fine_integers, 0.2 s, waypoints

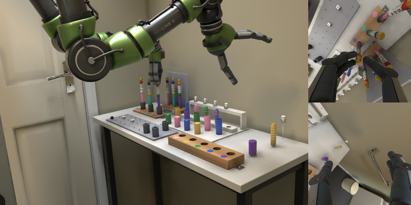R 578 -349 300, 78 -24 -58, 47 -39 79, 126, tips 0 -75 146, 12 74 147, -12 74 147. L 655 225 167, 0 -1 -100, 83 56 0, 15, tips 0 17 146, 12 -15 146, -12 -16 147. Base. Camera -174 -952 416, 55 80 -24, 81 -58 -7
57846,-34861,29964,20130,11490,8280,12610,0,-7485,14559,1152,7368,14672,-1152,7368,14672,65516,22467,16733,14716,27708,-88,1526,0,1668,14563,1151,-1524,14629,-1152,-1613,14673,0,0,0

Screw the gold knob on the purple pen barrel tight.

57819,-34850,29976,20128,11492,8276,12610,0,-7483,14560,1152,7360,14675,-1151,7360,14675,65485,22514,16756,13524,28390,1,1466,0,1568,14563,1151,-1527,14639,-1152,-1568,14679,-1,14,3
